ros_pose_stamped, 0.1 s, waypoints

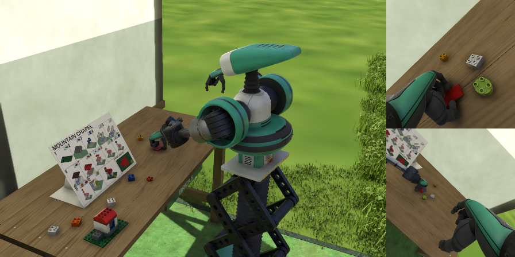R 440 -349 1093, 0 0 -100, 92 39 0, 49, tips 15 3 124, 15 91 125, 7 44 74, -10 40 66, -22 39 59. L 607 -61 778, 0 0 -100, -99 -12 0, 15, tips 17 -25 107, 18 -67 107, 6 -44 69, -10 -40 61, -21 -40 56. Base. Camera -656 1312 1798, 54 -72 -43, -79 -61 3
right_pose: {position: {x: 0.4405, y: -0.3490, z: 1.0928}, orientation: {x: 0.551, y: 0.834, z: 0.002, w: 0.000}}
right_gripper: {position: 0.0488}
right_thumb: {thumb_x: 0.0149, thumb_y: 0.0035, thumb_z: 0.1243}
right_index: {index_x: 0.0148, index_y: 0.0909, index_z: 0.1249}
right_middle: {middle_x: 0.0066, middle_y: 0.0436, middle_z: 0.0741}
right_ring: {ring_x: -0.0098, ring_y: 0.0404, ring_z: 0.0661}
right_little: {little_x: -0.0216, little_y: 0.0387, little_z: 0.0594}
left_pose: {position: {x: 0.6075, y: -0.0610, z: 0.7780}, orientation: {x: 0.747, y: -0.665, z: 0.001, w: 0.000}}
left_gripper: {position: 0.0155}
left_thumb: {thumb_x: 0.0172, thumb_y: -0.0248, thumb_z: 0.1065}
left_index: {index_x: 0.0175, index_y: -0.0671, index_z: 0.1075}
left_middle: {middle_x: 0.0063, middle_y: -0.0435, middle_z: 0.0690}
left_ring: {ring_x: -0.0097, ring_y: -0.0404, ring_z: 0.0611}
left_little: {little_x: -0.0212, little_y: -0.0395, little_z: 0.0557}
base: {forward: 0.0000, left: 0.0000, turn_left: 0.000}

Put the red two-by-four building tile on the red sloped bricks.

right_pose: {position: {x: 0.4405, y: -0.3490, z: 1.0927}, orientation: {x: 0.551, y: 0.835, z: 0.000, w: -0.001}}
right_gripper: {position: 0.0496}
right_thumb: {thumb_x: 0.0146, thumb_y: 0.0037, thumb_z: 0.1248}
right_index: {index_x: 0.0147, index_y: 0.0917, index_z: 0.1250}
right_middle: {middle_x: 0.0066, middle_y: 0.0436, middle_z: 0.0742}
right_ring: {ring_x: -0.0098, ring_y: 0.0405, ring_z: 0.0662}
right_little: {little_x: -0.0214, little_y: 0.0384, little_z: 0.0593}
left_pose: {position: {x: 0.6056, y: -0.0573, z: 0.7959}, orientation: {x: 0.747, y: -0.664, z: 0.002, w: 0.001}}
left_gripper: {position: 0.0011}
left_thumb: {thumb_x: 0.0170, thumb_y: -0.0295, thumb_z: 0.1046}
left_index: {index_x: 0.0185, index_y: -0.0586, index_z: 0.1045}
left_middle: {middle_x: 0.0063, middle_y: -0.0435, middle_z: 0.0660}
left_ring: {ring_x: -0.0097, ring_y: -0.0405, ring_z: 0.0594}
left_little: {little_x: -0.0206, little_y: -0.0400, little_z: 0.0545}
base: {forward: -0.0001, left: 0.0001, turn_left: 0.000}
